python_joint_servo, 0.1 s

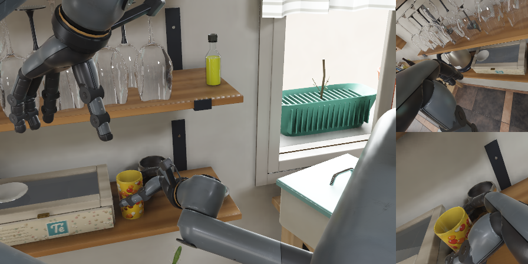R joints -1 13 -6 102 -29 -39 120, 641 -319 60, 85 33 -41, 36 -93 0, 71, tips 17 3 123, 28 90 125, 6 90 125, -16 91 121. L joints 102 44 -59 94 -106 98 -110, 503 -50 349, 0 0 -100, -100 0 0, 96, tips 17 13 122, 29 -106 123, 6 -107 125, -18 -107 121. Torso joints 693. Camera 81 327 564, 47 -79 -40, -87 -50 -3
right.servo_j([-0.016, 0.233, -0.110, 1.787, -0.511, -0.685, 2.098])
right.gripper.move(0.071)
right.move_thumb(0.017, 0.003, 0.123)
right.move_index(0.028, 0.090, 0.125)
right.move_middle(0.006, 0.090, 0.125)
right.move_ring(-0.016, 0.091, 0.121)
left.servo_j([1.784, 0.762, -1.022, 1.644, -1.845, 1.704, -1.928])
left.gripper.move(0.096)
left.move_thumb(0.017, 0.013, 0.122)
left.move_index(0.029, -0.106, 0.123)
left.move_middle(0.006, -0.107, 0.125)
left.move_ring(-0.018, -0.107, 0.121)
torso.move(0.693)

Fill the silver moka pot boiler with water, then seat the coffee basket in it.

right.servo_j([-0.026, 0.234, -0.109, 1.797, -0.510, -0.685, 2.096])
right.gripper.move(0.074)
right.move_thumb(0.017, 0.001, 0.123)
right.move_index(0.028, 0.092, 0.125)
right.move_middle(0.006, 0.092, 0.125)
right.move_ring(-0.016, 0.093, 0.121)
